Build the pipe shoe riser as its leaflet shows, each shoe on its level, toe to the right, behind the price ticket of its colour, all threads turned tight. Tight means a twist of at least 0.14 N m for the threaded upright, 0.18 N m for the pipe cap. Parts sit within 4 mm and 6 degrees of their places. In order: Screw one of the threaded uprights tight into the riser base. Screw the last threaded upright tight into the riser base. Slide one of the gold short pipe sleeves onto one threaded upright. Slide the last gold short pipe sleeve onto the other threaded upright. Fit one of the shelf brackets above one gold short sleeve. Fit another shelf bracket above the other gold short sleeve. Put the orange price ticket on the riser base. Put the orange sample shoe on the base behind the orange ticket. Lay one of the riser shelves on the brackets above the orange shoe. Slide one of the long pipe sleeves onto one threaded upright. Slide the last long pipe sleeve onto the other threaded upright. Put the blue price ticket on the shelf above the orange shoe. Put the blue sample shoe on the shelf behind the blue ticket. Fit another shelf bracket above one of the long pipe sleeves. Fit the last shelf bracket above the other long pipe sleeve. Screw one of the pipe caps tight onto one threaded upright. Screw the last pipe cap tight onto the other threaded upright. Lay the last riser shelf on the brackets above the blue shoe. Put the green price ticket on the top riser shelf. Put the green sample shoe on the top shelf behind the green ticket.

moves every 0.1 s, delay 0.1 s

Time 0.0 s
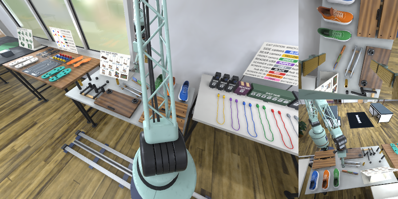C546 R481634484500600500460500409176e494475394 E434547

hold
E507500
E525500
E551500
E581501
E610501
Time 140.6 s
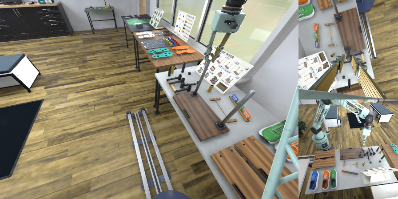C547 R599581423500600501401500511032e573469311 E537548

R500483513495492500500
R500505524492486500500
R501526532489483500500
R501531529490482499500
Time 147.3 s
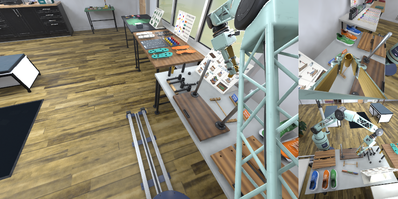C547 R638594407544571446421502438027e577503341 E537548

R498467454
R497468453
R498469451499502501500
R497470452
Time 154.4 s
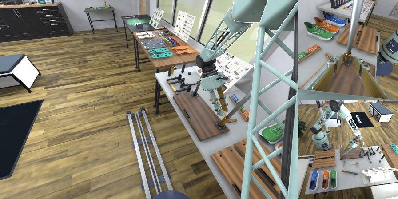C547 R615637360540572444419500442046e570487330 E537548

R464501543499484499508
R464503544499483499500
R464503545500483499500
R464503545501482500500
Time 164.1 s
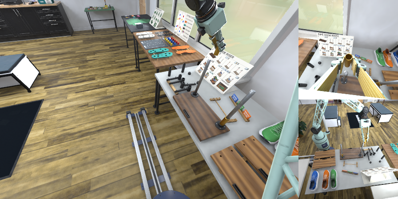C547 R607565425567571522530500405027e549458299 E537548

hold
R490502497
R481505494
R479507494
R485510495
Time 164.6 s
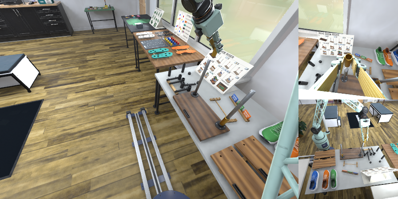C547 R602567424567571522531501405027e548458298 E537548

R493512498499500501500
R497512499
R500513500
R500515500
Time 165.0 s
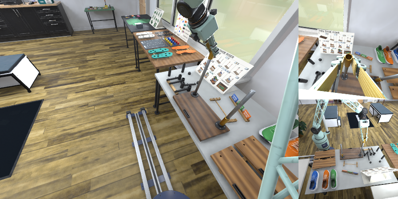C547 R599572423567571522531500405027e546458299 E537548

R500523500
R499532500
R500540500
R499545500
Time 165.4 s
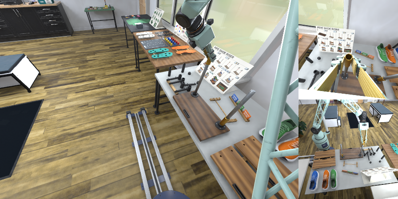C547 R599583423567571522531500405027e546461303 E537548

R499547500
R499547500
R500547500
R500547500
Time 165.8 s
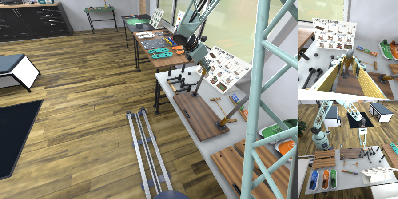C547 R599603423568571522530500405027e545468312 E537548

R500546500
R499547500
R499547500
R500547500
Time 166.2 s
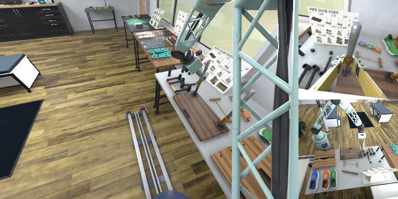C547 R599623423567571522531500405027e545476322 E537548

R500547500
R499545500
R499538500500500501500
R500529500
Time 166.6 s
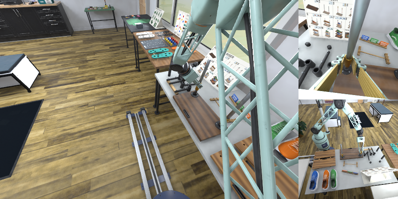C547 R599642423567571522531500405027e544487332 E537548

R500519500
R500512500
hold
R500502500
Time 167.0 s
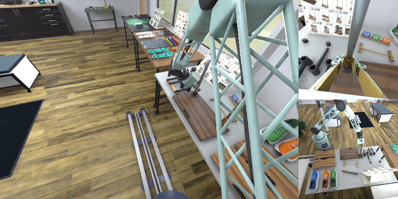C547 R599650423567571522531500405027e545493337 E537548

hold
hold
R500501500500500500518
hold
hold
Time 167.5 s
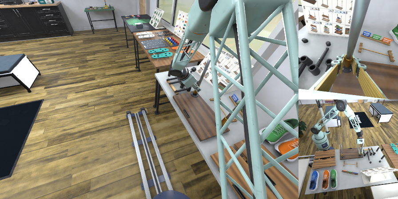C547 R599650423567571522531500405029e545493337 E537548

R500500500
hold
hold
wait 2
R493490498
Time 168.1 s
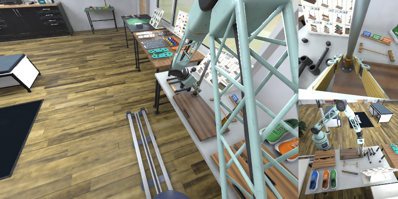C547 R599650423567571522531500405045e545493337 E537548

R486479495
R479470493
R475471492499500501500
R464481491498500504500
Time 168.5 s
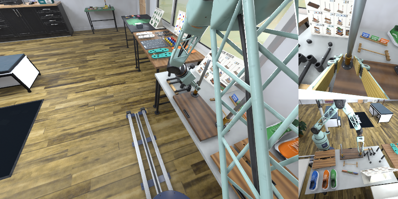C547 R592641421567571523531501405045e541488332 E537548

R453493490497500507500
R447507491496501510500
R449514495495501513492
R465520511494500516500
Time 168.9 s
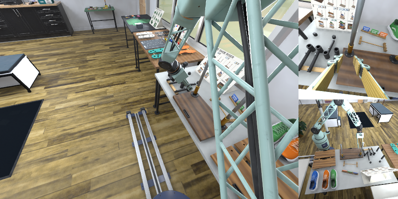C547 R573639417559578520531501405045e534482326 E537548

R484522529494500519500
R505521541494500519500
R517517543495499516500
R521513537498499512500
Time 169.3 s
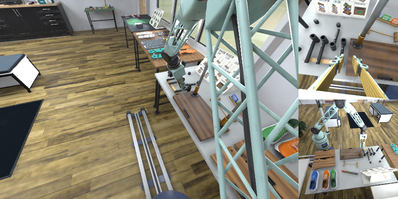C547 R568647429541591512531499405037e538488332 E537548

R517509527500499509500
R512504517501499506500
R508503511
R504502505
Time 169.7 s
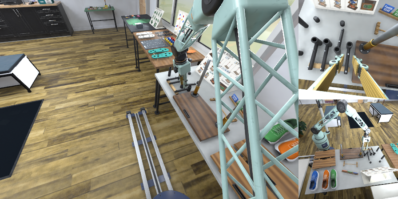C547 R574651439531595509531499405037e548496339 E537548

hold
R501500500
R500500500500500501500
R500500501
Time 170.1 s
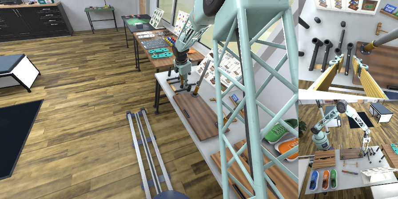C547 R575651439530595510532500405037e549496339 E537548

R500500501500500500500
R500500500
hold
hold
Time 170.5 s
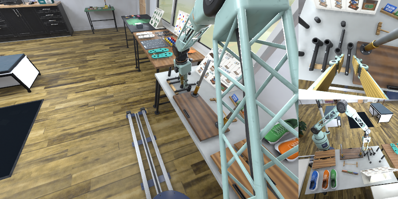C547 R575651440530595510532500405037e549496339 E537548

hold
R502509499
R504518499500500501500
R505526499
R504525500
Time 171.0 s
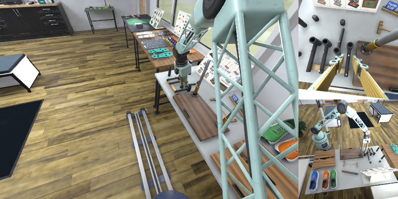C547 R576656439529595510532500405037e550498341 E537548

R503522500
R503519501
R502513500
R501508501
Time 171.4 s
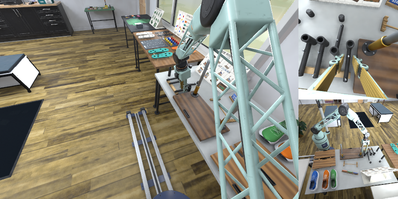C547 R577665439529595510531500405037e551504344 E537548

R500504500
hold
hold
R500500500500500500462
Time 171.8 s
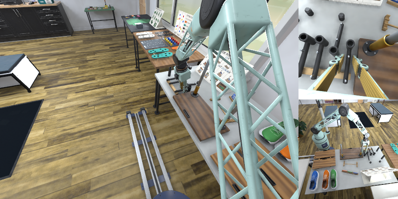C547 R578667439529595510532500405037e551505345 E537548

hold
hold
hold
hold
hold
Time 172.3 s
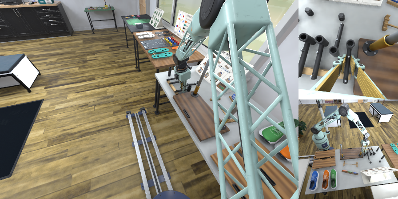C547 R578667439529595510532500405018e551505345 E537548

hold
hold
R500489500
R500477500
R497465497
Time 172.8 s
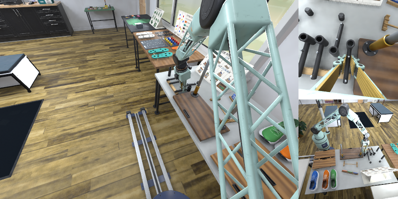C547 R578666439529595510532500405018e551504345 E537548

R493462493
R484462484
R476462475
R474462470499501499500
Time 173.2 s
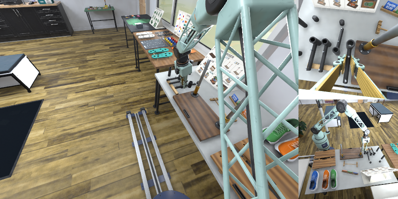C547 R574651436529595511532501405018e550494337 E537548

R477461467
R487461465
R497460463498501501500
R506459463
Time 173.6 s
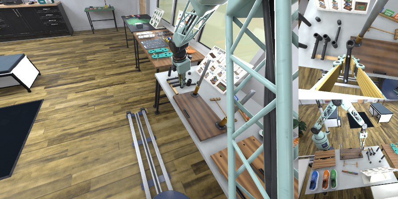C547 R566635422530595511532501405018e544478323 E537548

R512459463
R516460463
R519461464
R523462465
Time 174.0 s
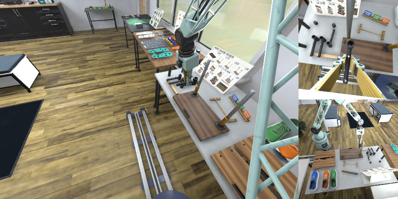C547 R569619407529595512531502405018e547463306 E537548

R524463465
R525463465
R525463465
R525463465
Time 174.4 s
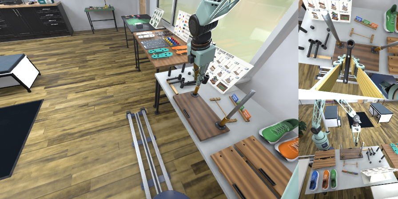C547 R579603392529595511531502405018e552452289 E537548

R525464464498501499500
R525465463
R525466463
R525467462
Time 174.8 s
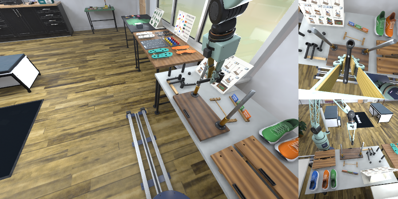C547 R589589377528595511531502405018e555443270 E537548

R525468462
R524470462
R521473465
R517479471
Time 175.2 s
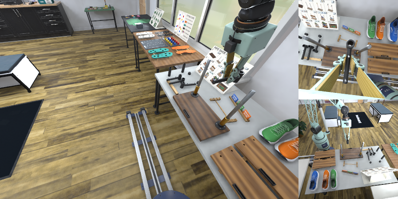C547 R599576362528595511531502405018e557437251 E537548

R513486479
R509491486
R505494491
hold
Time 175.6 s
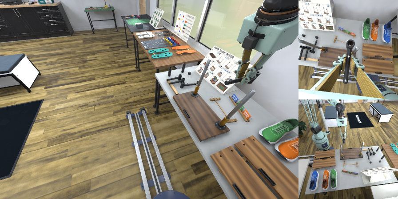C547 R605569352529595510531501405018e557434241 E537548

R501498499
hold
hold
hold
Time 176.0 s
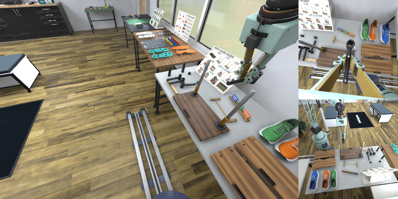C547 R605569351529595509531500405018e557434241 E537548

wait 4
R503501491
R506504483
R507506479
R506506481
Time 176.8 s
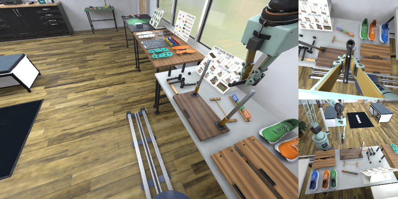C547 R607570348529595509531500405018e557434238 E537548

R504508488
R502510495
R500511499
R500511500
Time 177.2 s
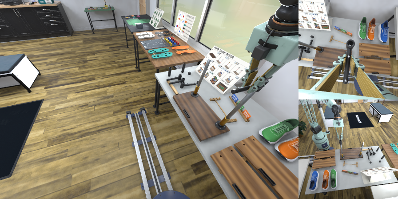C547 R609574342529595510531501405018e557433236 E537548

R499514500
R499520500
R500529500
R500536500
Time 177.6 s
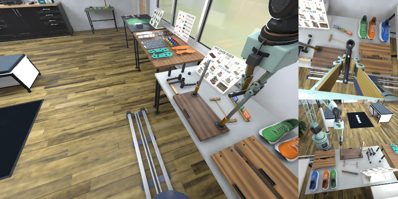C547 R609580342529595509530500405018e558434240 E537548

R500542500
R500543500
R500543500
R500542500
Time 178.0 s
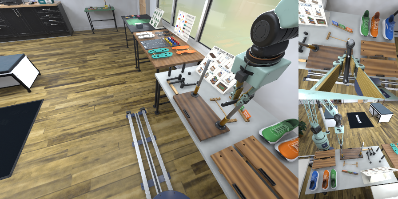C547 R609598342530595509530500405018e561437251 E537548

R500542500
R500543500
R500542500
R500540500
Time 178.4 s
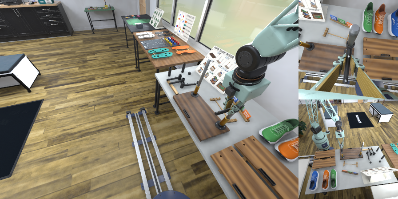C547 R609616342530595510530500405018e565442265 E537548

R500534500
R500526500
R500516500
R500509500
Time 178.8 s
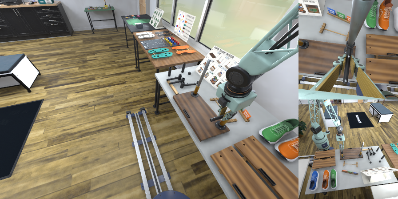C547 R609631342530595510531500405018e568448278 E537548

R500503500
hold
hold
R500500500500500500520
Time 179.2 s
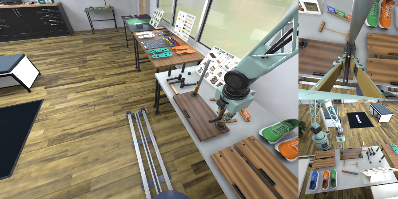C547 R609634342529595509530500405018e569449281 E537548

hold
hold
hold
hold
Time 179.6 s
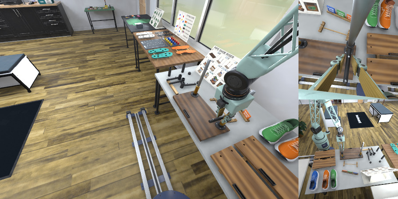C547 R609634342530595509530500405037e569449281 E537548

hold
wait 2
R498489499
R494476498
R491465497
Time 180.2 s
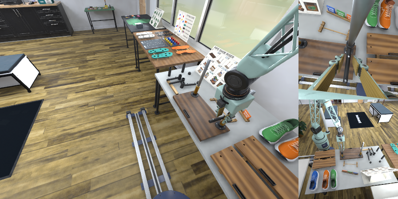C547 R608632342530595509530500405038e568448279 E537548

R490465501
R487476516
R484491534
R484505549
